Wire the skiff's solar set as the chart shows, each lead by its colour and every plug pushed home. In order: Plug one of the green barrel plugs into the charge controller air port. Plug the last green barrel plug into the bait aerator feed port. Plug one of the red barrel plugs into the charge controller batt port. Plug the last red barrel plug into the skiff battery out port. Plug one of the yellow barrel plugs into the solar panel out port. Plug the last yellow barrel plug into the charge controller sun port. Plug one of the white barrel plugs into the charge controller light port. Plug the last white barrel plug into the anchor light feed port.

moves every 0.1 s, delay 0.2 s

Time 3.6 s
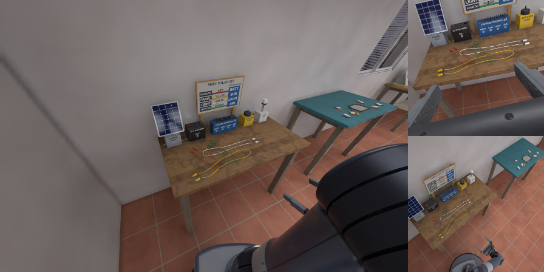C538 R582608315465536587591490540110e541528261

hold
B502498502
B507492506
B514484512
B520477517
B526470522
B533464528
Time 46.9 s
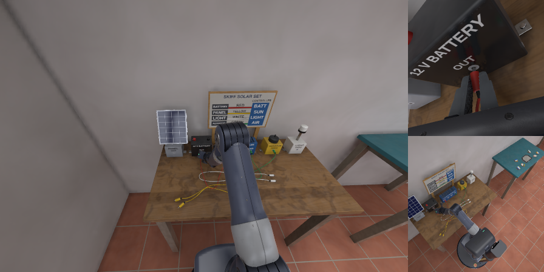C538 R496676421470559575590543502013e522568335

R501499508
R500499509
R500499511
R500499511
R501500500500500500500
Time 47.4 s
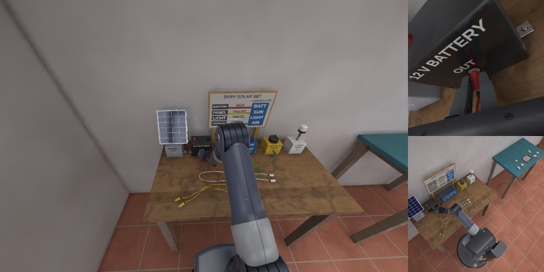C538 R495676423470560574590543502013e522569336

R501499500501501500500
hold
hold
hold
hold
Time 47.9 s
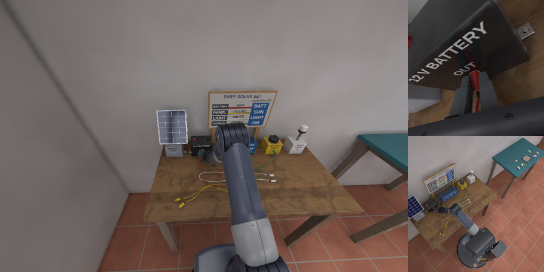C538 R495677423470559575591542502013e522569335

R501498500
R501498498
hold
hold
R501498498501500500518
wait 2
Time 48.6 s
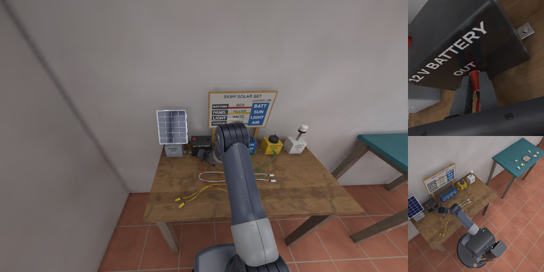C539 R495676422470559575591542502013e522569335

hold
R501499499
R500492495499497500500
R499485490499494500500
R498482485500489498500
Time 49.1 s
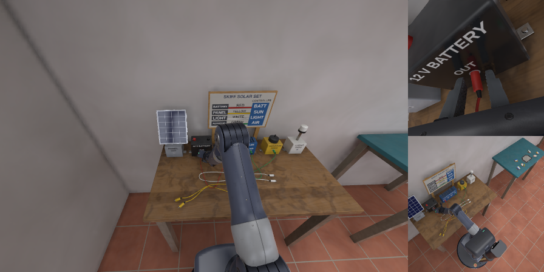C538 R495676422470559575591542503031e522568334

R496483482502484496500
R495486479502482495500
R494488476502482495500
R494490475502482496500
R493492473501481497500
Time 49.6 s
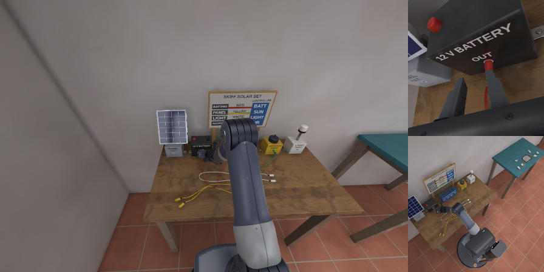C538 R493667413456560566589536527031e527559329

R493495473501481497500
R493496473501482496500
R492497472501481496500
R492497471502481497500
R493498471502481497500
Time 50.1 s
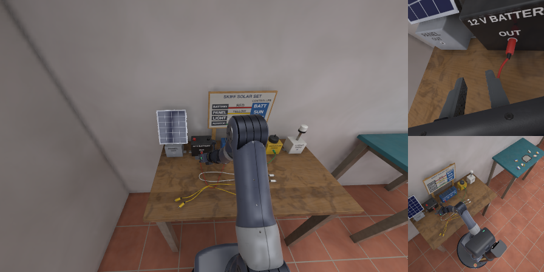C538 R489664399440563550577529557031e530555325

R493499471502482497500
R493499472502482497500
R493500471503481497500
R493501471503481498500
R493501471503481498500
